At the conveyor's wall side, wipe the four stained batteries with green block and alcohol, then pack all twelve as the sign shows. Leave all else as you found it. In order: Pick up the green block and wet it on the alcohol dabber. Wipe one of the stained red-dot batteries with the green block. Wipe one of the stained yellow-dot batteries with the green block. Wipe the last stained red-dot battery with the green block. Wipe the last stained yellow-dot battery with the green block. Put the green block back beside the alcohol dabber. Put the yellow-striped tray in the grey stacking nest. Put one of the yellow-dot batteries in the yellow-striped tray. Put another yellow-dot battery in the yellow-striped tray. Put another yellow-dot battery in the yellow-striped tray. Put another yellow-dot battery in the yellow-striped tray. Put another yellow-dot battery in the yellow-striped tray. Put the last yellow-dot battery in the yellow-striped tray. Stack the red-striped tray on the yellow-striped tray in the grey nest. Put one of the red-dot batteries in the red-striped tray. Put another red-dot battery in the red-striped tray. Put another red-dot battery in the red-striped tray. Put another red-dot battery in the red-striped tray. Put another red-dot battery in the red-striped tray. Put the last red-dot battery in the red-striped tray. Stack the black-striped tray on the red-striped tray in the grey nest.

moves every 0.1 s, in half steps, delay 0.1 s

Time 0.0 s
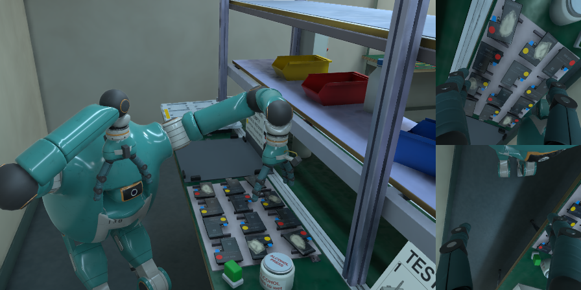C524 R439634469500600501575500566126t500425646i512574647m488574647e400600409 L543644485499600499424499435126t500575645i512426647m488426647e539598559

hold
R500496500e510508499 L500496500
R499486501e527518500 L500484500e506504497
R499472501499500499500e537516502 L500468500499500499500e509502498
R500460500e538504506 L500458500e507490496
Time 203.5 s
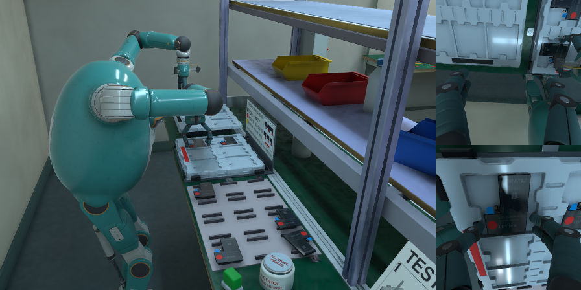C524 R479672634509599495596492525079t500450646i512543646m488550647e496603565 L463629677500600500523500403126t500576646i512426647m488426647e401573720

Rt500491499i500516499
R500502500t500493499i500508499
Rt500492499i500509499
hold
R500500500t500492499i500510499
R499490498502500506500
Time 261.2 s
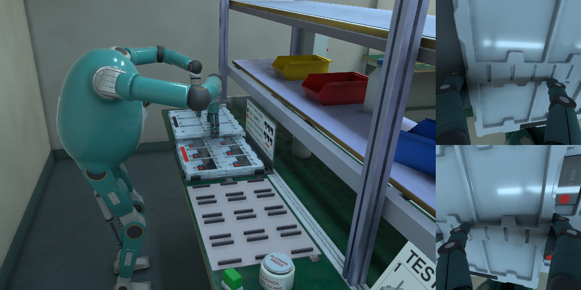C524 R495664658495598518522519404126t500425645i512576646m488576646e484603573 L477664710504598481522481404126t500576646i512424646m488424646e423600776

R518498409i500488504 L526498393t500499500i500512504m500512504
R518498409 L528498392m500512504
R519498408i500488505m500488504 L528498392
R518498411503500501500i500488505m500488504e463480433 L528496392m500513504
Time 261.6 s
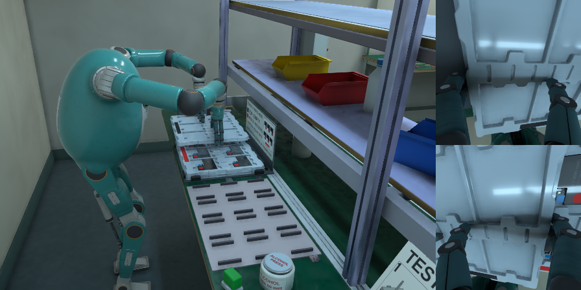C524 R500664637495598518522519404126t500425645i512575646m488575646e478601556 L482664690504598481522481404126t500576645i512425646m488425646e438603763

R518498411 L526498393i500512504
R518498411i500487504m500488504 L525496391
R518500411 L527498390
R519498413i500486504 L528498392m500513504
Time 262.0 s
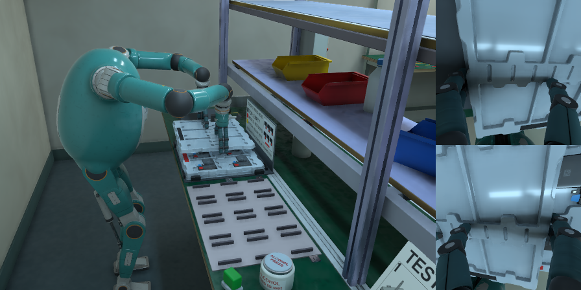C524 R506664616495598518521519404126t500425645i512575647m488575646e469597542 L487664669503598482522481404126t500575645i512426646m488425646e449605746

R518498415m500487504 L525498395
R516500422 L523498400
R512508439 L519506417
R508516460 L513516437t500499501
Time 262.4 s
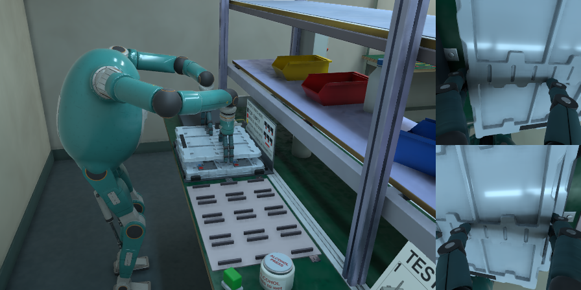C524 R510664596495598518521519404126t500425645i512575646m488574647e461594533 L492664649503598482522481404126t500576645i512426646m488425646e457605728

R502524484 L509522462m500514505
R499524503i500486504 L505522481
R496516512 L502516488i500512505
R496506512
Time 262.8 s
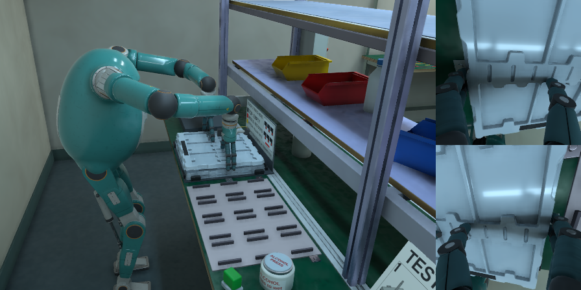C524 R512669589495598518521519404126t500425645i512574646m488574646e459595531 L493668642504598482522481404126t500575646i512426646m488425646e458608720

hold
Ri500486505 Li500513504m500515505
hold
R498502516503496501500 L498498490499498498500t500498500
R498506518504494500500 L494500491499496498500
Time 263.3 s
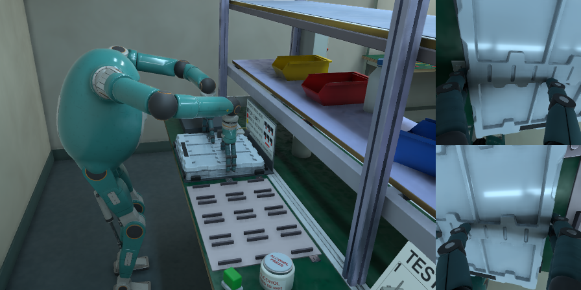C524 R512669589495598518521519404126t500425645i512575646m488574646e459596531 L493669642504598481522481404126t500576646i512426647m488426647e458608720

R498508518505494502500 L494502491500496500500
R498508516 L496506491
R497510514 L500508489497498499500
R494510513i500485505 L500508489
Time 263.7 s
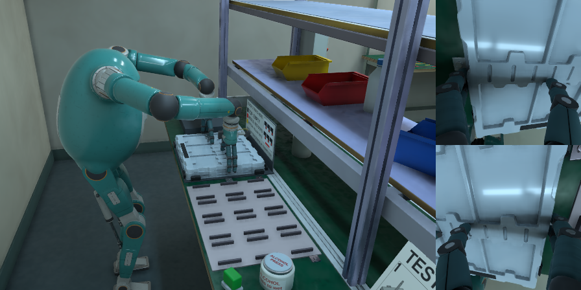C524 R512671590494598519524520405126t500425645i512575646m488574646e460597531 L492670642504598483525482405126t500575645i512426647m488426647e458609720

R494506513
hold
hold
R498502505505498502500 L500500496496502500500i500512503m500515504
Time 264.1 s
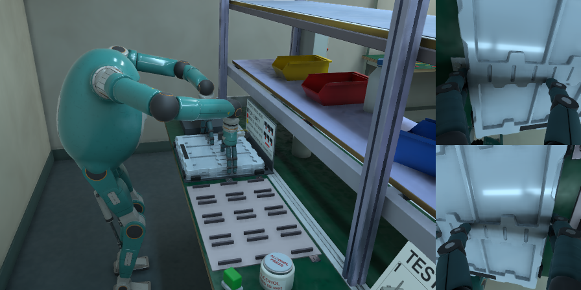C524 R512672590494598518524519405126t500425645i512575646m488574646e460597532 L492671642505598483525482405126t500575645i512426647m488426646e458609720

R499500496507498501500 L497498503493502499500
R501498491509500501500 L497498508493500499500t500499501
R502500488507500501500m500491503 L496498510t500501500
R502502488i500491502m500494502 L496500512496500500500i500505502m500509503
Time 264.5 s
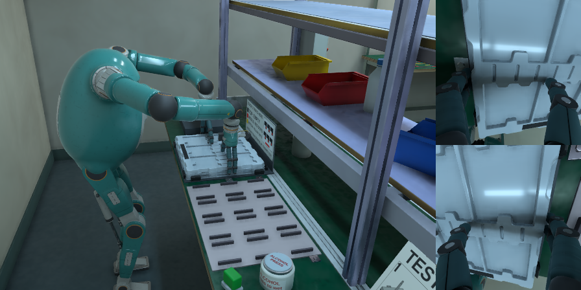C524 R513672588493597521525522406125t500425645i512568649m488568649e459597531 L491671644505598480525480405124t500574646i512432648m488432648e457609723

R501500491i500495501m500498501 L497500510i500502501m500505502
R500496494i500499500m500502500 L499494507i500498500m500501501
R500490496i500502499m500508497 L500488504i500492498m500498500
R499478498i500505498m500509497e497482497 L501476502i500491497m500493498
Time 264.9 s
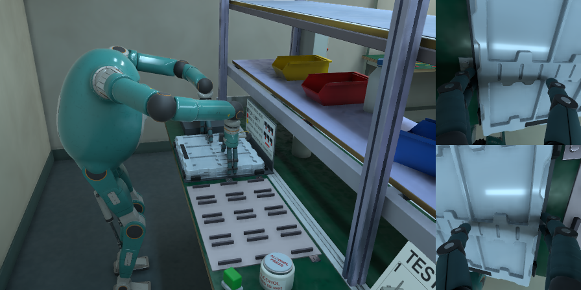C524 R513671586493597522525524406122t500425645i512563650m488566650e458597530 L491670646505598479524478406122t500575646i512435649m488437650e456610726

R500466500i500509497 L500466500m500491497
R500458500i500509497 L500460500m500491497
R500460500 L500460500
R500468500 L500468500
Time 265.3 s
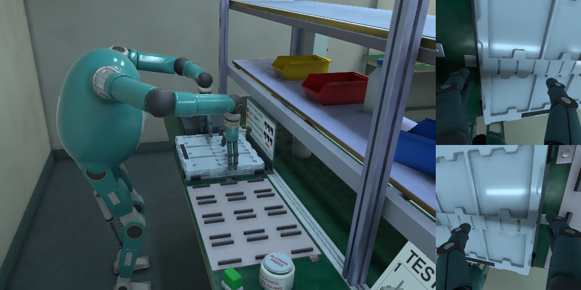C524 R513664586493597522525524406126t500425645i512572647m488573647e457593529 L491663646505598479524478406126t500575646i512427647m488428648e457606727

R500478500 L501478502
R500490500 L501490502
hold
R500500500
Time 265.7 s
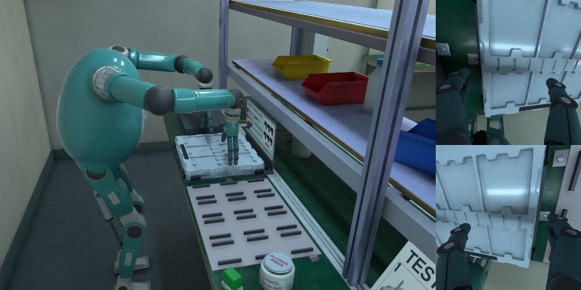C524 R513660586493597523525524406126t500425645i512573647m488573647e457591529 L491659646505598479525478406126t500575645i512426647m488426647e457603727

hold
R500498500 L499498498
R496486500 L495486498
R488470498 L490470497
R474450493 L476450494
R458438491 L457438489
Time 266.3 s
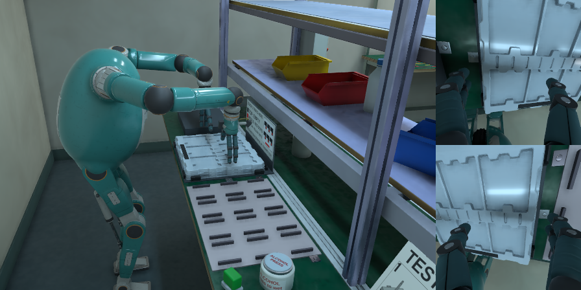C524 R512657586493597522525524406126t500425645i512573646m488573647e456590528 L490656646505598479525478406126t500575645i512426647m488426647e457602728

R441442487 L441442487
R434456485 L436456485
R445472487501500502500 L447470487
R465482493 L465480493500500500500
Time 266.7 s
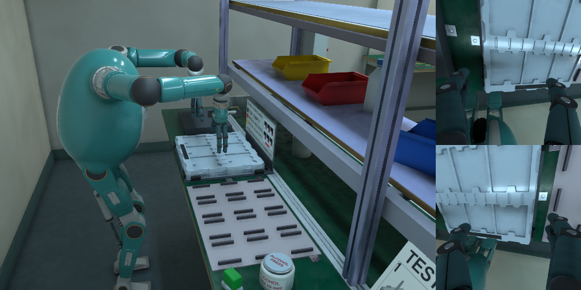C524 R501645583493597522525523406126t500425645i512573646m488573647e446581523 L479644643505598479525478406126t500575645i512426647m488426647e458595728

R484492498 L483492496
R496498500
hold
hold
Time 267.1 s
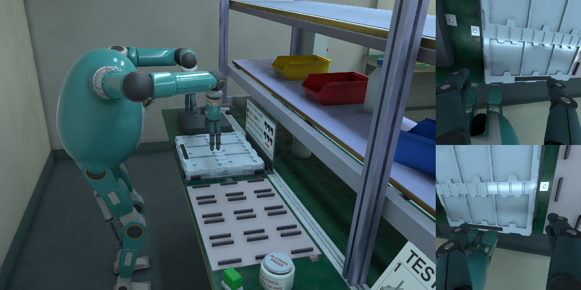C524 R496642582493597523525524406126t500425645i512573646m488573647e442578521 L474641642506598479525478406126t500575645i512426647m488426647e458594728

hold
hold
hold
hold
